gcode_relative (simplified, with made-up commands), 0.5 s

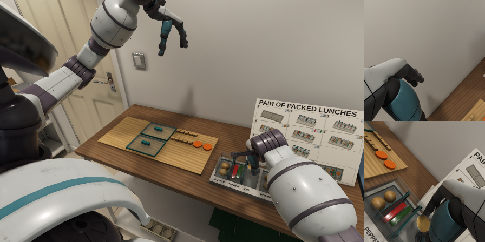R 681 -199 88, 9 -7 -99, 84 55 3, 22, tips 21 29 153, 23 86 155, 9 56 79. L 720 240 487, 0 0 -100, -100 0 0, 119, tips 22 14 152, 30 -130 154, 6 -130 154. Base. Camera 88 -388 716, 59 57 -57, 66 -75 -6

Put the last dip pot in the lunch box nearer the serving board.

T1 G91 G1 X0.3 Y0.0 Z-31.5 A0.0 B0.0 C0.0 S11.1
T1 M100 (thumb) 0.2 -2.2 0.5
T1 M100 (index) 0.1 1.7 0.8
